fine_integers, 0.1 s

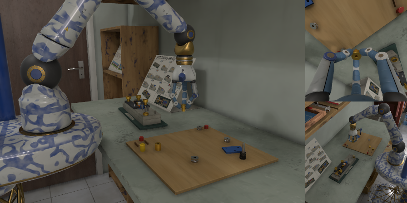R 529 -42 121, 1 0 -100, -39 92 -1, 20, tips 0 -17 146, 15 9 146, -16 9 146. Base. Camera 39 -784 351, 42 87 -24, 90 -44 -1
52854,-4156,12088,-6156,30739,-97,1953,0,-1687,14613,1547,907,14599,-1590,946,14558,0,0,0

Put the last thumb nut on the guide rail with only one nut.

51237,1105,12164,-11180,29395,14,453,0,-307,13928,-140,-169,13609,-22,41,13679,1,0,0
